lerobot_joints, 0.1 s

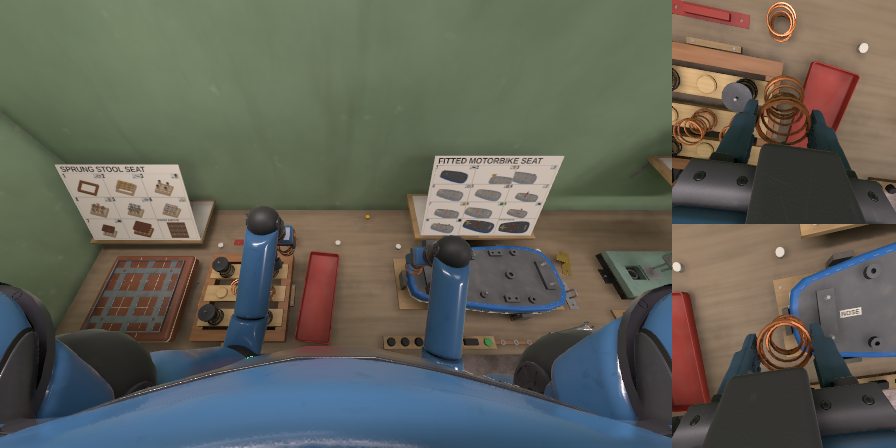R joints 9 -12 130 3 -98 -8, 412 -256 242, 34 0 -94, 0 -100 0, 55. L joints -8 0 119 -2 -105 7, 465 169 241, 24 0 -97, -1 -100 0, 55. Torso joints 816. Base. Head 0 58. Camera 100 0 947, 53 0 -85, 0 -100 0
{"right_j1.pos": 8.8, "right_j2.pos": -12.1, "right_j3.pos": 129.7, "right_j4.pos": 3.0, "right_j5.pos": -98.0, "right_j6.pos": -7.7, "right_grip.pos": 59, "left_j1.pos": -7.9, "left_j2.pos": 0.2, "left_j3.pos": 118.8, "left_j4.pos": -1.9, "left_j5.pos": -105.1, "left_j6.pos": 6.9, "left_grip.pos": 59, "t1.pos": 815.7, "forward.pos": 0.0, "left.pos": 0.0, "turn_left.pos": 0.0, "pan.pos": 0.1, "tilt.pos": 58.0}

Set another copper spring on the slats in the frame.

{"right_j1.pos": 8.7, "right_j2.pos": -12.1, "right_j3.pos": 129.8, "right_j4.pos": 2.9, "right_j5.pos": -98.1, "right_j6.pos": -7.6, "right_grip.pos": 48, "left_j1.pos": -7.8, "left_j2.pos": 0.2, "left_j3.pos": 118.9, "left_j4.pos": -1.8, "left_j5.pos": -105.1, "left_j6.pos": 6.8, "left_grip.pos": 48, "t1.pos": 815.8, "forward.pos": -4.4, "left.pos": 50.2, "turn_left.pos": -0.1, "pan.pos": 0.1, "tilt.pos": 58.0}
